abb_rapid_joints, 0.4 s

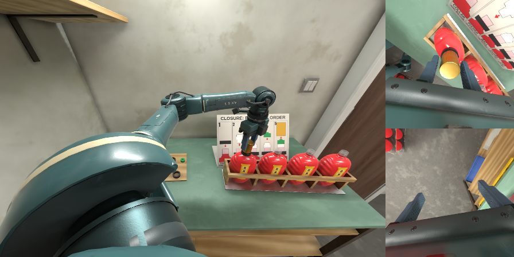R joints -23 124 34 115 -59 83 -140, 377 -298 344, 0 0 -100, 0 100 0, 110. L joints 87 51 -80 88 -92 98 125, 512 293 239, 0 0 -100, 100 -3 0, 45. Torso joints 441. Base. Head 56 32. Camera 79 74 590, 47 70 -54, 83 -56 0
T_ROB_R: MoveAbsJ [-23.1,124.5,34.3,115.2,-58.8,82.6,-139.7], vmax, fine, tool0;
T_ROB_R: g_MoveTo 110.0;
T_ROB_L: MoveAbsJ [87.1,50.5,-80.3,87.7,-92.2,97.5,125.1], vmax, fine, tool0;
T_ROB_L: g_MoveTo 44.8;
Set_torso [441.2];
Set_base [0.0,0.0,0.0];
Set_head [56.0,32.5];

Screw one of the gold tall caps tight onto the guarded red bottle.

T_ROB_R: MoveAbsJ [-23.1,124.4,34.3,115.3,-58.9,82.5,-139.6], vmax, fine, tool0;
T_ROB_L: MoveAbsJ [86.4,50.5,-79.4,87.8,-92.6,97.8,165.7], vmax, fine, tool0;
Set_torso [442.1];
